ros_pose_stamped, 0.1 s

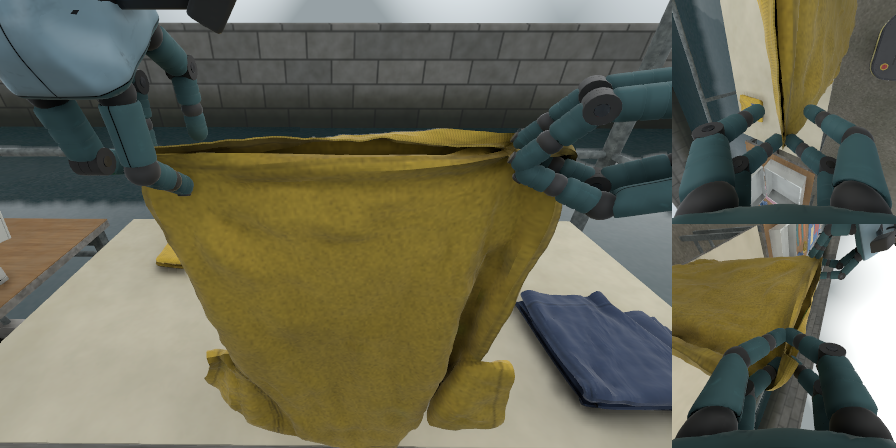R 367 -147 534, 47 81 -34, 11 33 94, 0, tips 19 -3 131, 19 6 133, -19 8 134, -19 -6 132. L 388 137 530, 50 -1 -87, -87 1 -50, 40, tips 19 28 131, 19 -28 131, -19 -8 130, -19 9 130. Base. Head 0 32. Camera 143 1 615, 85 0 -52, 0 -100 0
right_pose: {position: {x: 0.3670, y: -0.1469, z: 0.5341}, orientation: {x: 0.182, y: 0.799, z: 0.547, w: 0.170}}
right_gripper: {position: 0.0000}
right_thumb: {thumb_x: 0.0191, thumb_y: -0.0034, thumb_z: 0.1307}
right_index: {index_x: 0.0186, index_y: 0.0058, index_z: 0.1326}
right_middle: {middle_x: -0.0186, middle_y: 0.0079, middle_z: 0.1338}
right_ring: {ring_x: -0.0186, ring_y: -0.0057, ring_z: 0.1320}
left_pose: {position: {x: 0.3883, y: 0.1373, z: 0.5305}, orientation: {x: -0.680, y: 0.686, z: -0.184, w: 0.182}}
left_gripper: {position: 0.0396}
left_thumb: {thumb_x: 0.0187, thumb_y: 0.0279, thumb_z: 0.1310}
left_index: {index_x: 0.0186, index_y: -0.0278, index_z: 0.1311}
left_middle: {middle_x: -0.0186, middle_y: -0.0076, middle_z: 0.1297}
left_ring: {ring_x: -0.0186, ring_y: 0.0085, ring_z: 0.1296}
base: {forward: 0.0000, left: 0.0000, turn_left: 0.000}
head: {pan: -0.001, tilt: 0.550}

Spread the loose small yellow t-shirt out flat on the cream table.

right_pose: {position: {x: 0.3661, y: -0.1496, z: 0.5343}, orientation: {x: 0.183, y: 0.798, z: 0.548, w: 0.171}}
right_gripper: {position: 0.0001}
right_thumb: {thumb_x: 0.0189, thumb_y: 0.0183, thumb_z: 0.1167}
right_index: {index_x: 0.0186, index_y: -0.0299, index_z: 0.1067}
right_middle: {middle_x: -0.0186, middle_y: -0.0307, middle_z: 0.1070}
right_ring: {ring_x: -0.0186, ring_y: 0.0299, ring_z: 0.1069}
left_pose: {position: {x: 0.3873, y: 0.1351, z: 0.5311}, orientation: {x: -0.680, y: 0.686, z: -0.184, w: 0.183}}
left_gripper: {position: 0.0397}
left_thumb: {thumb_x: 0.0187, thumb_y: 0.0277, thumb_z: 0.1307}
left_index: {index_x: 0.0186, index_y: -0.0282, index_z: 0.1311}
left_middle: {middle_x: -0.0186, middle_y: 0.0020, middle_z: 0.1251}
left_ring: {ring_x: -0.0186, ring_y: -0.0026, ring_z: 0.1244}
